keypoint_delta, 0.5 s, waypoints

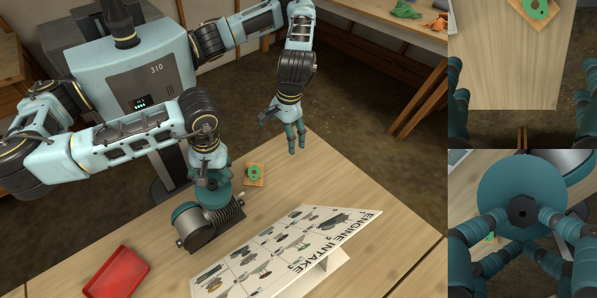R -62 489 289, 0 100 0, -100 0 7, 25, tips 18 -20 131, 19 21 131, -19 6 126, -19 -6 126. L 134 508 440, 0 100 1, -54 -1 84, 112, tips 19 66 131, 19 -66 131, -19 -66 131, -19 66 131. Base. Camera 723, -5 79 61, 100 7 0

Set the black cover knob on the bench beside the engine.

R500496500485500501513500499t501509497i499490497m500505502r500495502 L499500500 B500500500
